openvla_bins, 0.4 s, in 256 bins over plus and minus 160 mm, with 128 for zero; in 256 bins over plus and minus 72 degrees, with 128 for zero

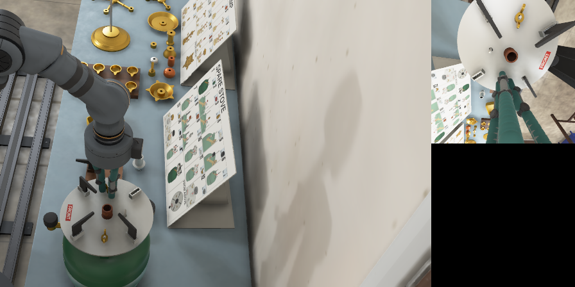R -248 104 1343, -14 63 77, -55 60 -59, 16. Camera 1391, 15 -64 -76

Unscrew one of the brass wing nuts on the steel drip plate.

130 128 128 140 70 60 18
